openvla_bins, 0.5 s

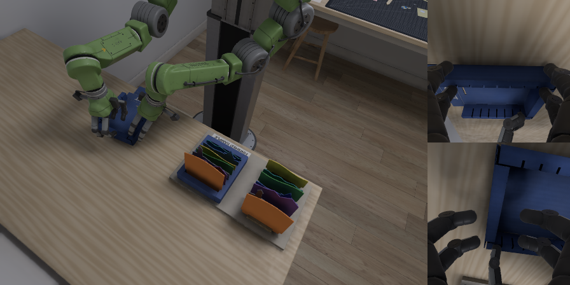R -332 -53 864, 2 60 80, 22 -78 59, 48, tips 18 -32 131, 18 32 131, -18 32 130, -18 -32 130. L -234 -72 897, -39 39 83, -41 74 -54, 116, tips 18 66 147, 18 -66 147, -18 -67 147, -18 66 147. Base. Camera 1574, 6 -56 -82

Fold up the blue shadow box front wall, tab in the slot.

159 63 174 123 120 138 96 128 128 128 128 128 128 128 128 128 128 128 128 128 128 128 128 128 128 234 128 128 128 128 128 128 128 129 127 128 128 128 128 128 128
